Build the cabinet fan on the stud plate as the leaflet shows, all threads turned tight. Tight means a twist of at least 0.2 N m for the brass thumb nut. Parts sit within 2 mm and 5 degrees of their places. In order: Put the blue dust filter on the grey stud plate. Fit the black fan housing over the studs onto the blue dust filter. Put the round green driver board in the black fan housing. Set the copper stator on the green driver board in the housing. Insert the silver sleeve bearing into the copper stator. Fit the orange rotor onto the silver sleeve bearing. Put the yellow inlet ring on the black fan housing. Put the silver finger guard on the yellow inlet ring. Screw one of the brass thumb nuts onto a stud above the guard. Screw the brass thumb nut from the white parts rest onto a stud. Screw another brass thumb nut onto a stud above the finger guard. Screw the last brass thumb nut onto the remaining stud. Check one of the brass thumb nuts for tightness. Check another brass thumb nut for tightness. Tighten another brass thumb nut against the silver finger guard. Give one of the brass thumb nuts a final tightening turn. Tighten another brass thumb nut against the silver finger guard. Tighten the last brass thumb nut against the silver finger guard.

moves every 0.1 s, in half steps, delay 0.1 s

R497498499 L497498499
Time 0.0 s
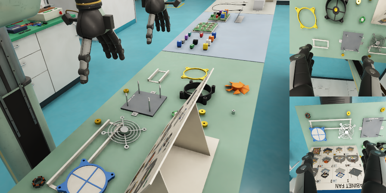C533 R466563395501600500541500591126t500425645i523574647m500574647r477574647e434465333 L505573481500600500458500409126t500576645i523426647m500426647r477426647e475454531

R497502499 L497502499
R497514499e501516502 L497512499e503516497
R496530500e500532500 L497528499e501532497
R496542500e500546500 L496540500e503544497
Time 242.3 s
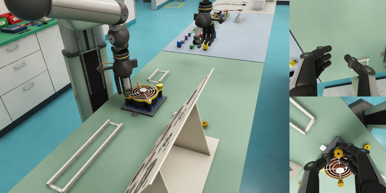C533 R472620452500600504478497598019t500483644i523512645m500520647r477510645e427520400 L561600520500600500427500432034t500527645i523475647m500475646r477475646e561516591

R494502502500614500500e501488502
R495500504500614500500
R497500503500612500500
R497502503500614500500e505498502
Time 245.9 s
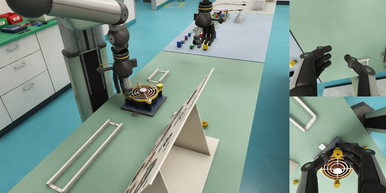C533 R472620452498600503450496587031t500475645i523523646m500524647r477523646e429518401 L561600520500600500427500432034t500527645i523475647m500475646r477475646e561516591

R498500501502388499500
R498498501499386498500
R499498503499388498500e521476515
R498498501500386500500
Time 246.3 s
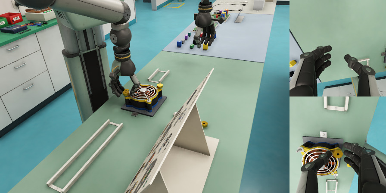C533 R472621452496600501402496520031t500475645i523523646m500524647r477524646e432514403 L561601520500600500427500432034t500527645i523475647m500475646r477475646e561516591

R496500501502384499500
R496500501502386499500
R496498501502386499500e515474516
R496498500500386500500
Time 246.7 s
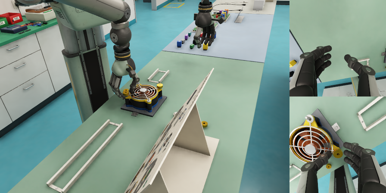C533 R472621453497600498421496439031t500475645i523523646m500524647r477524646e435509406 L561601520500600500427500432034t500527645i523475647m500475646r477475646e561516591

R496498500500386500500
R496498501502386499500
R496498501502386499500
R496500500502388499500e500478506
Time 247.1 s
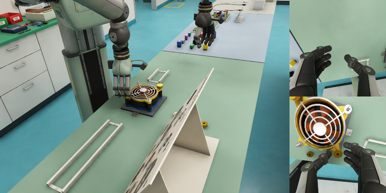C533 R472621453499600496494496400031t500475645i523523646m500524647r477524646e437504408 L561601520500600500427500432034t500527645i523475647m500475646r477475646e561516591

R497500499502386499500
R497498499502394499500
R496498501500434500500
R496498500499474498500
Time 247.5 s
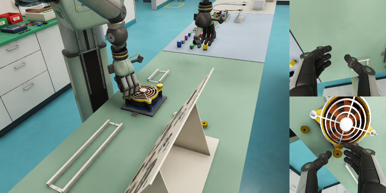C533 R472621452502600497569497428031t500475645i523523646m500524647r477524646e437499410 L561601520500600500427500432034t500527645i523475647m500475646r477475646e561516591

hold
hold
R498500501t500502500i500499500m500497500r500499500
Rt500506500i500496500m500494500r500495500
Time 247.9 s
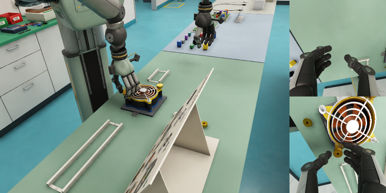C533 R472620452503600497577496436031t500475645i523523646m500524647r477524646e437499410 L561601520500600500427500432034t500527645i523475647m500475646r477475646e561516591

hold
Rt500506500i500496500m500494500r500495500
Rt500505499i500496500m500499499r500495500
Rt500501499i500496500m500499499
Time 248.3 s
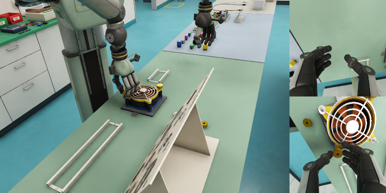C533 R472621452503600497577496436022t500480645i523519646m500519647r477519646e437499410 L561601520500600500427500432034t500527645i523475647m500475646r477475646e561516591

Rt500505499i500499500m500496499r500499500
Rt500512496i500496499m500491498r500496499
Rt500519492i500493497m500487496r500493497
Rt500519492m500487496r500493497
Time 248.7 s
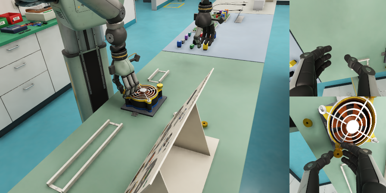C533 R472621453503600497577496436020t500482645i523516646m500519647r477515646e437499410 L561601520500600500427500432034t500527645i523475647m500475646r477475646e561516591

R500498500500504500500t500517493i500495498m500486496r500495498
R499498498500520500500t500514495i500499500r500499500
R501498497500542500500t500512495
R501498497500574500500t500511496i500502501m500488497r500502501
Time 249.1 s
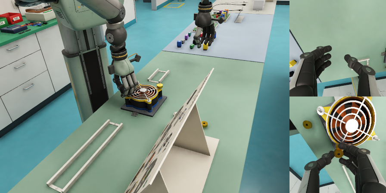C533 R471621453502600497570496429019t500483644i523510644m500520648r477509644e437499410 L561600520500600500427500432034t500527645i523475647m500475646r477475646e561516591

R501498497498600501500t500510496m500489497e503514497
R501498497498610501500t500509497i500502501m500490497r500502501
R501498497498614501500t500508497i500502501r500502501
R499498498498614501500i500502501
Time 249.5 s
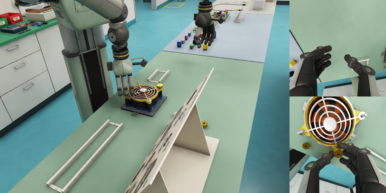C533 R472621453499600496505496400019t500482645i523512645m500520648r477511645e438503409 L561601520500600500427500432034t500527645i523475647m500475646r477475646e561516591

R499498496497614499500t500508497r500502500e494518491
R499500496497616499500t500507497i500502500
R497500497500616500500
R497498497500616500500t500508497i500501500
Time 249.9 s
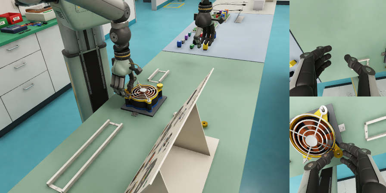C533 R472621453497600498429496430020t500482645i523514645m500519648r477513645e436507407 L561601520500600500427500432034t500527645i523475647m500475646r477475646e561516591

R497498497498614501500t500510497i500499500m500490497r500499500e489520489
R497500499498612501500t500512496i500498500m500489497r500498500
R497500499498612501500i500498499m500489496
R496498500500612500500m500488496e483522490
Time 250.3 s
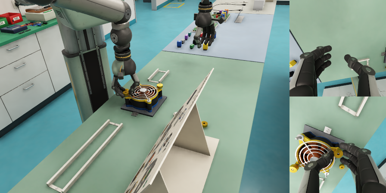C533 R472621452496600501400496508019t500482645i523513645m500519648r477512645e433512404 L561601520500600500427500432034t500527645i523475647m500475646r477475646e561516591

R496498500500612500500t500510497m500490497
R494498500500614500500t500509497i500501501r500501500
R494500500498614501500t500508497e485518491
R494500502498614501500t500508497
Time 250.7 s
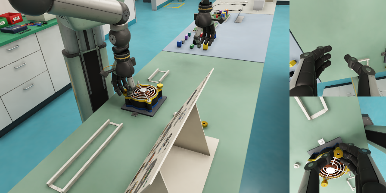C533 R472621452498600503440496580019t500482645i523513645m500520648r477512645e429517401 L561601520500600500427500432034t500527645i523475647m500475646r477475646e561516591

R494498502500612500500t500507497i500501500m500491497r500501500
R496498501500614500500m500490497
R496500501500614500500e495508498 Le502498499
R496500501498612501500e503488501
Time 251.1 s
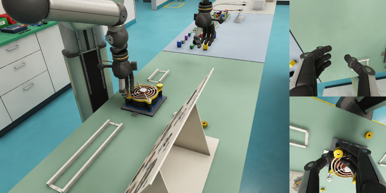C533 R472621452501600504520496598020t500482645i523514645m500519648r477513645e426522400 L561601520500600500427500432034t500527645i523475647m500475646r477475646e561516591

R497498503498614501500t500509497i500499500m500489497e505492502 Le501494493
R497498503500614500500t500510497r500499500
R497500503500614500500e505498502 Le501494493
R497500503500614500500e514484507
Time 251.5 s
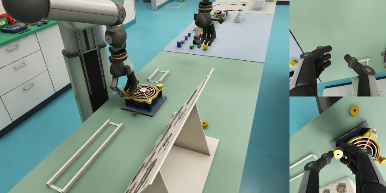C533 R472621452503600502586496550019t500482645i523513645m500519648r477513645e426521400 L561601520500600500427500432034t500527645i523475647m500475646r477475646e561515591

R499498503498614501500t500509497m500490497
R499498503500614500500t500508497r500501500
R501500502500606500500t500507497i500501500m500491497
R500500500500564500500e500524500
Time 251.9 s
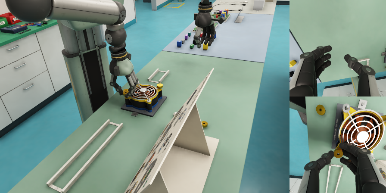C533 R471621452503600499595497469019t500482645i523513645m500519648r477512645e428521400 L561601520500600500427500432034t500527645i523475647m500475646r477475646e561515591

R500498500499526498500t500507498
Rt500508497m500491497
Rt500510497i500499500m500490497r500499500
R498500501500498500500t500508498m500492498
R498500501500494500500t500503499i500499500m500497499r500499500e505492502
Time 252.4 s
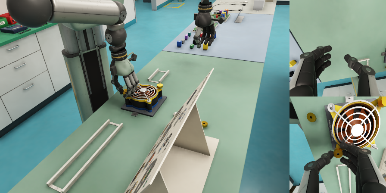C533 R472621452503600498587496451020t500481645i523514645m500519648r477513645e427524400 L561601520500600500427500432034t500527645i523475647m500475646r477475646e561515591

R498498501500490500500t500499500i500501500m500501500r500501500e505482502
R500498500500482500500i500502500r500502500e509474505
R497500499500466500500t500499500m500501500
R497500499500434500500t500499500i500502500m500501500r500502500
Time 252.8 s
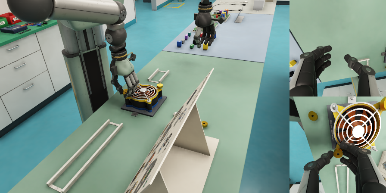C533 R472621453503600498591496458022t500480646i523514645m500520648r477513645e429521401 L561601520500600500427500432034t500527645i523475647m500475646r477475646e561515591

R497498499500404500500t500497500i500504500m500503500r500504500e497482499
R497498499502388499500t500494500i500507501m500505500r500507501
R497498499502386499500t500494499m500503499r500507501
R497500499502386499500t500496499i500505501r500506501
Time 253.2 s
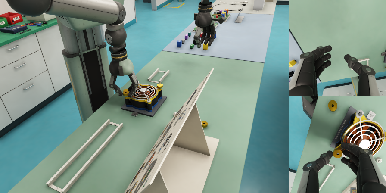C533 R472621452504600500598496520028t500477646i523518645m500523648r477517645e428517401 L561600520500600500427500432034t500527645i523475647m500475646r477475646e561515591

R499500498499384498500t500499500m500500499
R497498499499386498500t500501500
R498498501500388500500t500501500
R498498501502384499500i500501500
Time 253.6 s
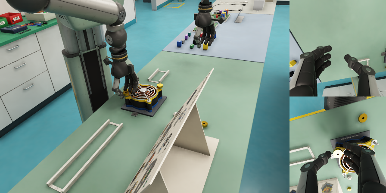C533 R472621452502600503550496586032t500474645i523522646m500524647r477522646e428515401 L561601520500600500427500432034t500527645i523475647m500475646r477475646e561515591

R498500501502384499500r500501500e512478508
R497500499500388500500
R498498501500386500500
R500498500500384500500e521476515
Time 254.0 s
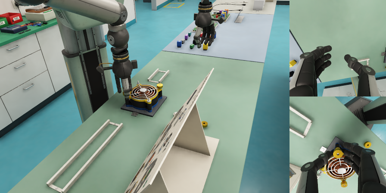C533 R472621452499600504468496594032t500474645i523523646m500524647r477523646e430511403 L561600520500600500427500432034t500527645i523475647m500475646r477475646e561515591

R498498501502388499500
R498498501502388499500
R496500501502384499500e521476520
R497498503499386498500
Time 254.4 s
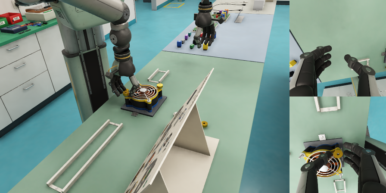C533 R472621452496600502407496537032t500474645i523523646m500524647r477523646e434506406 L561601520500600500427500432034t500527645i523475647m500475646r477475646e561515591

R496498501499388498500
R498498501502388499500e516476519
R496500501502386499500
R496498501502386499500
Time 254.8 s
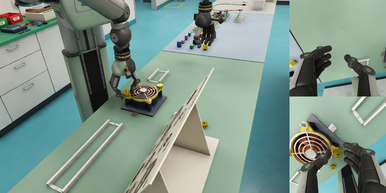C533 R472621452496600499411496455032t500474645i523523646m500524647r477523646e439501410 L561601520500600500427500432034t500527645i523475647m500475646r477475646e561516591

R496498500500386500500
R496498500500388500500e511474517
R496500501502388499500e506488510
R498498501502384499500
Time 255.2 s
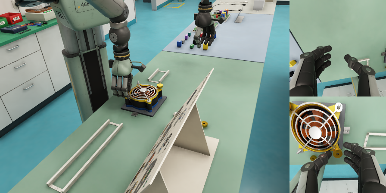C533 R472621452498600496475496403032t500474645i523523646m500524647r477523646e441496414 L561601520500600500427500432034t500527645i523475647m500475646r477475646e561515591

R496500500502388499500
R496498500502388499500
R496498500502394499500
R498498501499434498500
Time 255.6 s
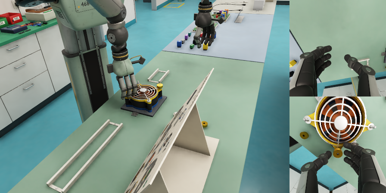C533 R472621453501600497557497418032t500474645i523523646m500524647r477523646e441493415 L561601520500600500427500432034t500527645i523475647m500475646r477475646e561515591

R498500501499476498500
R497500499
hold
Rt500502500i500499500m500498500r500499500
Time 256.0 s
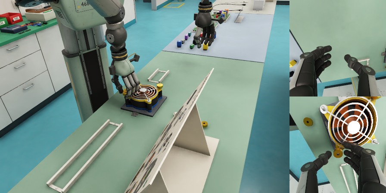C533 R472621453503600497579496439032t500474645i523523646m500524647r477523646e441492415 L561601520500600500427500432034t500527645i523475647m500475646r477475646e561515591

Rt500505500i500495500m500495500r500496500
Rt500505500m500495500
Rt500505500i500495500m500495500r500496500
Rt500505500i500495500m500495500r500496500
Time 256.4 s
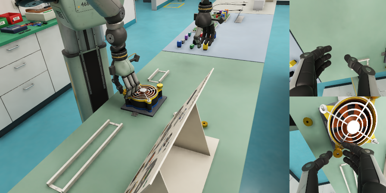C533 R472621452503600497579496438025t500478645i523520646m500521647r477521646e441492415 L561601520500600500427500432034t500527645i523475647m500475646r477475646e561515591

Rt500501500m500500499r500496500
Rt500502499i500501500m500498499r500501500
Rt500509497i500498499m500494498r500498499
Rt500517493i500494497m500490497r500494498
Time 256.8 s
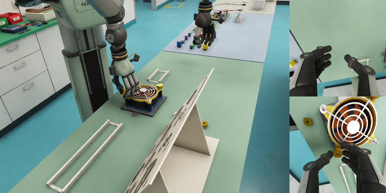C533 R472621452503600497579496438023t500479645i523516646m500520647r477517646e441492415 L561601520500600500427500432034t500527645i523475647m500475646r477475646e561515591

R498498501t500521491i500490497m500487496r500491497
R498498501500504500500
R500498500500520500500m500485495r500495498
R501498497500542500500t500516493m500484495
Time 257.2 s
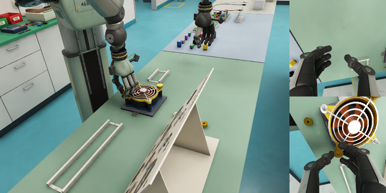C533 R471621453502600497578496437020t500483644i523509644m500521647r477510644e441492415 L561600520500600500427500432034t500527645i523475647m500475646r477475646e561515591

R501498497500574500500t500514494i500501500r500500501e501508497
R501498497498600501500t500513495m500485496r500501501
R501498497498610501500t500512496i500502501m500486496r500502501
R501498497497614499500t500511496i500502501m500487496
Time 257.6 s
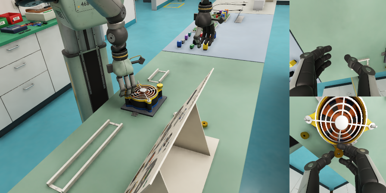C533 R471621453501600497538497408020t500483644i523508643m500521647r477509644e441494415 L561600520500600500427500432034t500527645i523475647m500475646r477475646e561515591

R501498497497614499500t500511496r500502501
R499498496500612500500t500510496i500502501m500488497r500502501e494522490
R499498496500614500500t500509497m500489497r500502501
R499498496498614501500i500502501
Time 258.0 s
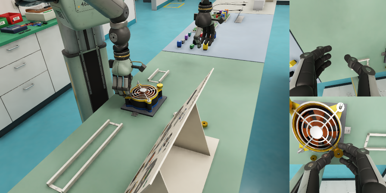C533 R472621453498600497457497410020t500483645i523509644m500520647r477511645e440499412 L561601520500600500427500432034t500527645i523475647m500475646r477475646e561515591

R497498497498616501500t500509497
R497498497498616501500t500508497m500490497r500501500e484522483
R497500497498614501500i500501500
R497500497498614501500t500508497m500491497r500502500
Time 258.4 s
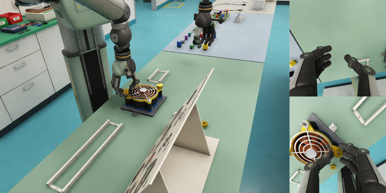C533 R472621453496600500404496473020t500482645i523511645m500520647r477512645e437504408 L561601520500600500427500432034t500527645i523475647m500475646r477475646e561515591

R495498498498612501500e482522483
R495498498500612500500r500501500
R496500500500614500500
R494500500498614501500t500510497i500499500m500489497r500499500e484522487
